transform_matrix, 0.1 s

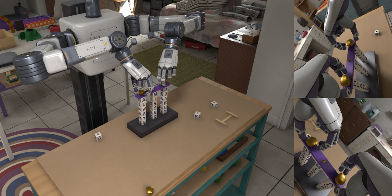R 477 -67 1013, -1 -1 -100, 95 32 -1, 37, tips 14 20 124, 24 72 126, 6 72 126, -9 40 60, -22 41 55. L 478 62 1013, 0 1 -100, -50 86 1, 34, tips 16 -23 124, 23 -72 125, 6 -72 125, -10 -39 60, -21 -39 54. Base. Camera 1189 -668 1564, -63 56 -53, 67 74 -1
right matrix: -0.321 0.947 -0.006 0.477 0.947 0.321 -0.012 -0.067 -0.009 -0.009 -1.000 1.013; gripper: 0.037; thumb: 0.014 0.020 0.124; index: 0.024 0.072 0.126; middle: 0.006 0.072 0.126; ring: -0.009 0.040 0.060; little: -0.022 0.041 0.055
left matrix: -0.864 -0.503 -0.003 0.478 -0.503 0.864 0.010 0.062 -0.003 0.010 -1.000 1.013; gripper: 0.034; thumb: 0.016 -0.023 0.124; index: 0.023 -0.072 0.125; middle: 0.006 -0.072 0.125; ring: -0.010 -0.039 0.060; little: -0.021 -0.039 0.054
base: 0.000 0.000 0.000

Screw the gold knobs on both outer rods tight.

right matrix: -0.691 0.723 -0.003 0.477 0.723 0.691 -0.002 -0.065 0.001 -0.003 -1.000 1.014; gripper: 0.034; thumb: 0.015 0.022 0.124; index: 0.024 0.071 0.126; ring: -0.009 0.040 0.063; little: -0.022 0.041 0.058
left matrix: -0.578 -0.816 -0.006 0.478 -0.816 0.578 0.008 0.062 -0.003 0.010 -1.000 1.013; thumb: 0.015 -0.023 0.124; index: 0.023 -0.072 0.126; middle: 0.006 -0.071 0.125; ring: -0.010 -0.040 0.063; little: -0.021 -0.039 0.057
